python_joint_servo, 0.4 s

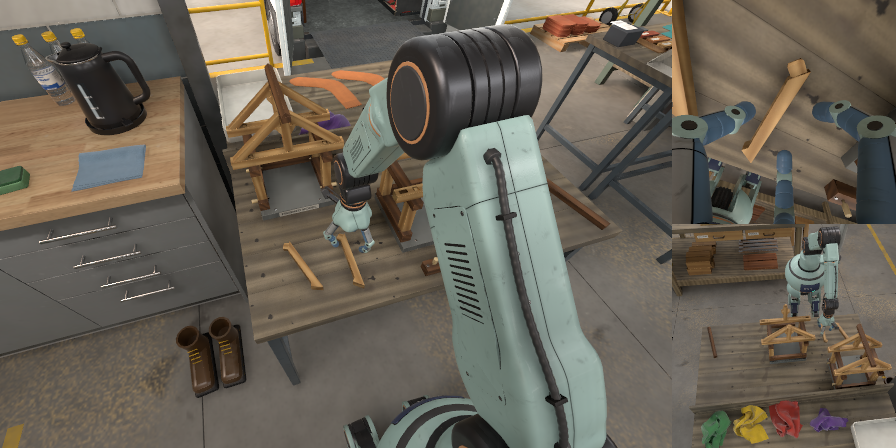R joints -2 36 105 0 32 92, 476 14 848, 0 0 -100, -1 -100 0, 63, tips 0 -40 146, 34 20 146, -34 20 146. Torso joints 283. Base. Head -17 53. Camera 43 188 1526, 58 -18 -80, -30 -96 0
arm.servo_j([-0.026, 0.632, 1.828, 0.001, 0.553, 1.610])
arm.gripper.move(0.063)
arm.move_thumb(0.000, -0.040, 0.146)
arm.move_index(0.034, 0.020, 0.146)
arm.move_middle(-0.034, 0.020, 0.146)
torso.move(0.283)
base.move(0.000, 0.000, 0.000)
head.move(-0.300, 0.920)

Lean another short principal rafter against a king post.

arm.servo_j([-0.024, 0.664, 1.832, 0.003, 0.517, 1.606])
arm.gripper.move(0.054)
arm.move_thumb(0.000, -0.035, 0.147)
arm.move_index(0.030, 0.017, 0.146)
arm.move_middle(-0.030, 0.017, 0.146)
head.move(-0.299, 0.920)
